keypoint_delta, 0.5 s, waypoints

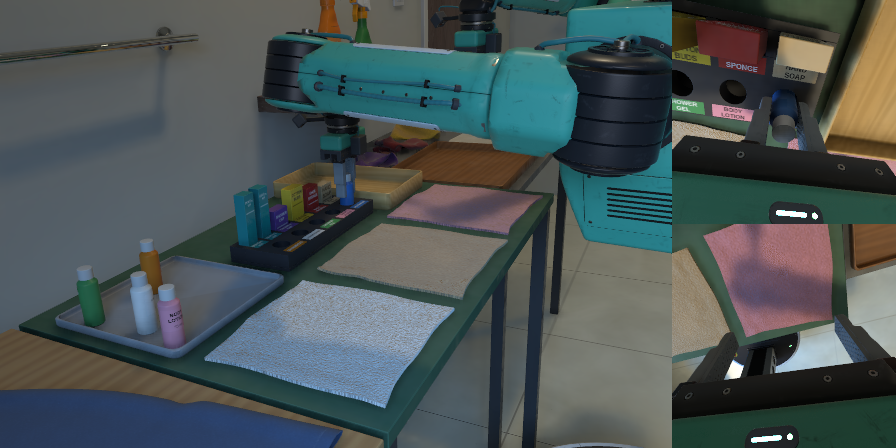R 270 185 1270, 0 100 0, 57 0 82, 110. L 0 361 1240, 0 100 0, 48 0 88, 28. Base. Camera 1173, -2 33 94, 100 6 0

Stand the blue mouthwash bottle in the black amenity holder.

R500500500500500500500500500 L500500500508499515492499485 B500499500
